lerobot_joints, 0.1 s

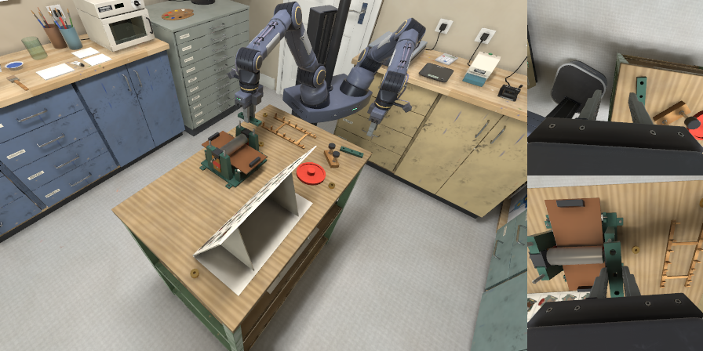R joints 72 15 18 68 -16 81 99, 263 -647 188, 0 0 -100, -43 90 0, 23. L joints -38 60 12 61 -25 76 80, 470 -155 102, 0 1 -100, 44 -90 -1, 46. Torso joints 482. Base. Camera 1018 -1017 777, -58 34 -74, 48 88 4
{"right_j1.pos": 72.1, "right_j2.pos": 14.9, "right_j3.pos": 17.8, "right_j4.pos": 68.2, "right_j5.pos": -16.0, "right_j6.pos": 81.1, "right_j7.pos": 99.5, "right_grip.pos": 21, "left_j1.pos": -37.5, "left_j2.pos": 59.8, "left_j3.pos": 11.5, "left_j4.pos": 61.3, "left_j5.pos": -25.1, "left_j6.pos": 75.8, "left_j7.pos": 80.4, "left_grip.pos": 42, "t1.pos": 482.0, "forward.pos": 0.0, "left.pos": 0.0, "turn_left.pos": 0.0}

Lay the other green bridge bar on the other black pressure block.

{"right_j1.pos": 72.2, "right_j2.pos": 16.7, "right_j3.pos": 16.8, "right_j4.pos": 66.9, "right_j5.pos": -16.1, "right_j6.pos": 80.1, "right_j7.pos": 100.8, "right_grip.pos": 13, "left_j1.pos": -42.3, "left_j2.pos": 67.3, "left_j3.pos": 10.4, "left_j4.pos": 51.1, "left_j5.pos": -23.6, "left_j6.pos": 78.3, "left_j7.pos": 86.2, "left_grip.pos": 42, "t1.pos": 482.1, "forward.pos": 0.0, "left.pos": 0.0, "turn_left.pos": 0.0}
